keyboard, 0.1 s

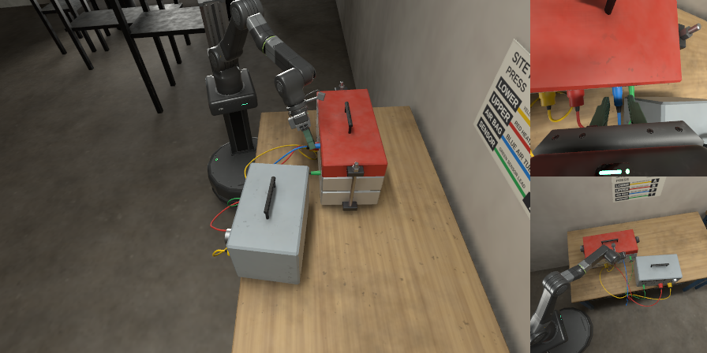R 86 752 833, 31 85 -42, -5 -42 -90, 32. Base. Camera 1800, -8 73 68, 99 10 0

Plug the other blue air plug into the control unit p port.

> d1 w1
